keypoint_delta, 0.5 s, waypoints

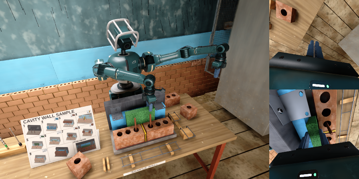R 54 597 763, -3 100 6, 27 7 -96, 33. L 583 511 994, 0 100 1, 80 0 59, 5. Base. Camera 1555, -4 51 86, 100 7 0

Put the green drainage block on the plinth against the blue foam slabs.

R501539496507501475490498536 L500500500503500503496500497 B500500500
